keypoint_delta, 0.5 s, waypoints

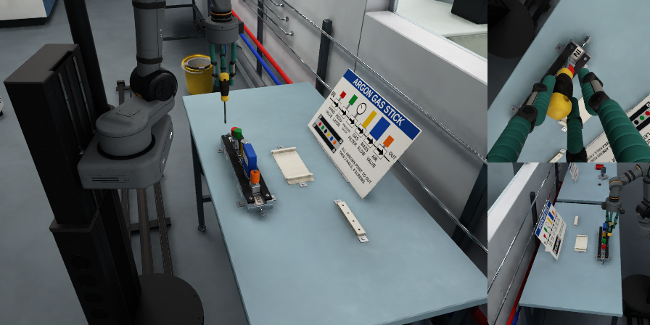R -66 569 1240, 0 100 3, -10 -3 99, 37. Base. Camera 846, 0 59 81, 100 0 0

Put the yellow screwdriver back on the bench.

R533461364454501555534495509 B499500500
